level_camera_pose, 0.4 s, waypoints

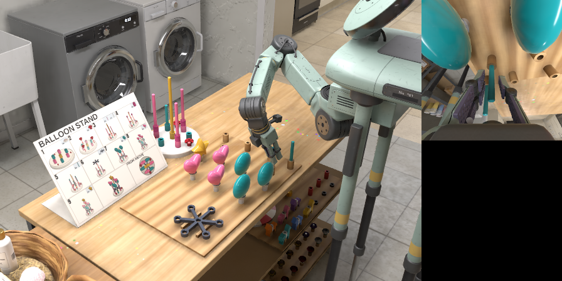R 211 973 1420, 34 91 25, -60 0 80, 28. Base. Camera 1068, 0 54 84, 100 1 0
R553743605534591525440500580028 B500500500

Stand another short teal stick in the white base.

R553743605534591524440500580000
